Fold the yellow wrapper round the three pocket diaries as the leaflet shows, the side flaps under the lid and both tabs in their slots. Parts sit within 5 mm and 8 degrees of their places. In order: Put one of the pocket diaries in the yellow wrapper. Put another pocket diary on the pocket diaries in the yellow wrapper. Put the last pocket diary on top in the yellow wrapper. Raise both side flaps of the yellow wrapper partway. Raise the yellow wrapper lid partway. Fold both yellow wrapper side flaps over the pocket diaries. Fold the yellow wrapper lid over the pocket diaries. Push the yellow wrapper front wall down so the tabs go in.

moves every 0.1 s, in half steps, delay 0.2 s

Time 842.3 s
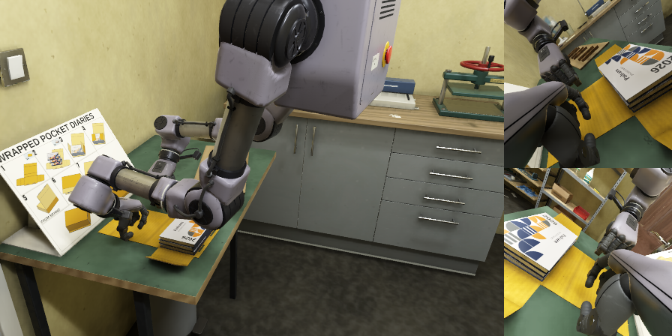C526 R431661507497600491465491407011t515528608i523565609m505544575r489540566l473538560e501583503 L419661472503600508471509405011t516472608i523435609m505456575r489460566l473462560e478595417

R502514502 L500512500
hold
hold
R499504490 L505504507
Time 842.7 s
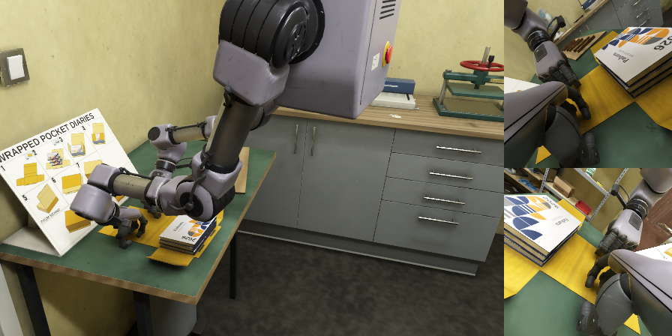C526 R430666507498600493465492407011t516528608i523565609m505544575r489540566l473538560e499580505 L419666473502600507471507405011t516472608i523435609m505456575r489460566l473462560e477594418

R498504482t500499501 L508504515
R495504478 L511504519t499500501
R497502480 L510502517
R500496482497500505500 L510496511506500501500
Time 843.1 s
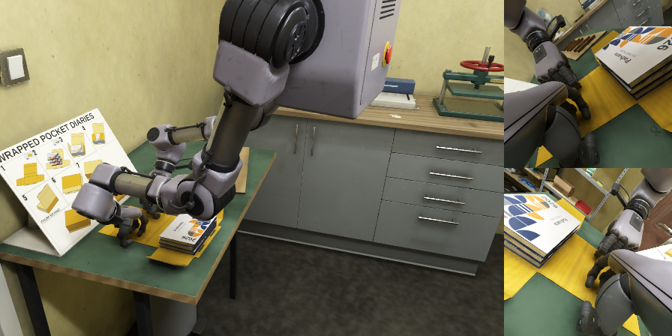C526 R430666506497600493465493407011t516528608i522564609m505544575r489540566l473538560e499580503 L419666475502600507471507405011t516472608i522435609m505456575r489460566l473462560e477594419

R502490486491500509500 L509488505514500502500
R505482491486500514500t499505498 L508482499521500503500
R507474495480498519500 L506474497525502505500t501494497
R512470496479498523500t500507497 L507470495531502506500t501493497
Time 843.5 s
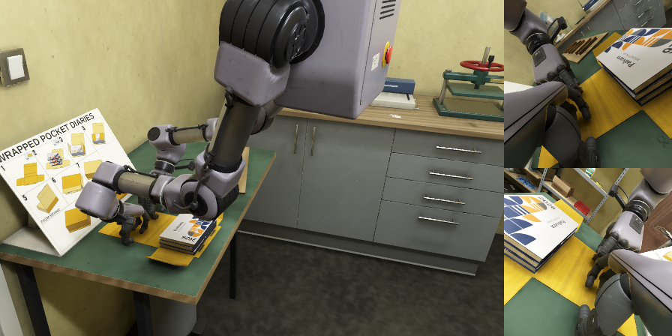C526 R429665504494599492465490407015t515524611i522565609m505544575r489540566l473538560e501582502 L420665476501599511471510405016t515476611i523435609m505456575r489460566l473462560e479595419

R512466498479498525500t501508497 L509466495533502508500t501492496
R515466494485496526500t501509497 L515464492526504511500
R521462491493496525500t502509497 L521462493520504515500t501492497
R527462488499498524500t502509497 L527462494515502518500t501492497
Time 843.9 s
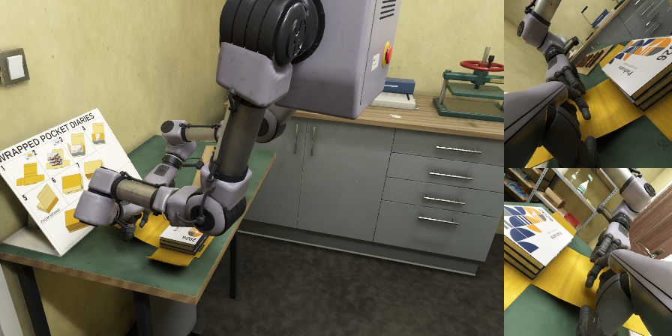C526 R430659504479595478469472409015t514524610i523565609m505544575r489540566l473538560e510588503 L421659476496595531469528409015t515476609i523435609m505456575r489460566l473462560e483598409

R528466486503500524500t502509497 L531464494511500521500t501491497
R532468484505498522500t502509497 L533466493511500521500
R530474482505498520500t501509497 L531472494509500519500t501491498
R518484485502500512500 L520482499506500511500
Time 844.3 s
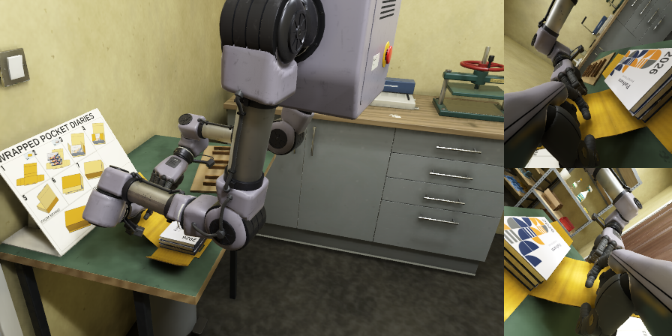C526 R436650503460589478477467409013t515526609i523565609m505544575r489540566l473538560e526596496 L426650473482589541463533413013t515474608i523435609m505456575r489460566l473462560e497600402

R507494491501500504500t501510497 L508492503
Lt501490497
hold
Rt502511496 Lt502490497
